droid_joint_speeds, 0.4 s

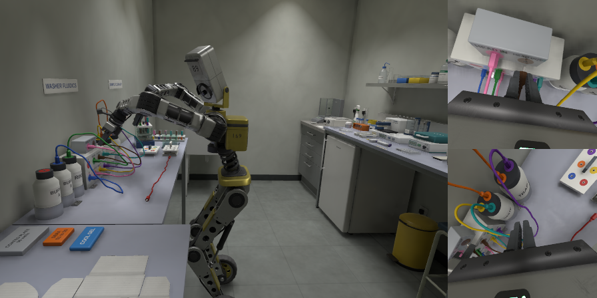R joints 123 29 -102 105 -92 89 -66, 484 -117 250, 49 -18 -85, -61 -77 -19, 5. L joints 115 23 -112 87 -99 64 -111, 596 92 183, 57 1 -82, 2 -100 0, 14. Torso joints 381. Base. Camera 63 1418 489, -5 -97 -24, -100 4 3

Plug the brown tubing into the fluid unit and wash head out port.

[0.00, 0.00, 0.00, 0.00, 0.00, 0.00, 0.00, 0.93, -0.05, -0.06, 0.01, -0.18, 0.03, -0.02, -0.11, 1.00, 0.000, -0.001, 0.000, 0.000]
